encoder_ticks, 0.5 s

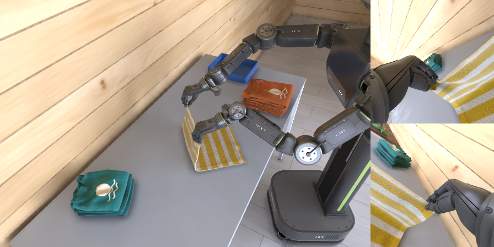R joints 90 15 -116 58 39 -25 77, 752 -61 175, 37 9 -93, 90 22 38, 0, tips 14 31 105, 19 43 106, 3 41 106, -11 38 102, -23 40 92. L joints 42 12 -29 82 -8 -68 42, 697 161 176, 36 8 -93, -91 -21 -37, 0, tips 10 -39 101, 18 -46 106, 3 -49 106, -11 -40 103, -23 -40 92. Torso joints 764. Base. Camera 684 932 981, 6 -73 -68, -100 -3 -5
3069,2218,723,2708,2496,1760,2928,0,14,31,105,19,43,106,3,41,106,-11,38,102,-23,40,92,2520,2187,1714,2986,1959,1274,2523,0,10,-39,101,18,-46,106,3,-49,106,-11,-40,103,-23,-40,92,764,0,0,2048

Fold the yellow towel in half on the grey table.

3063,2323,759,2924,2320,1645,3062,0,17,67,86,15,22,95,4,31,100,-11,38,102,-23,40,92,2422,2192,1723,3131,1900,1227,2529,0,16,-61,89,17,-28,97,4,-37,101,-11,-39,103,-23,-40,92,763,0,0,2048
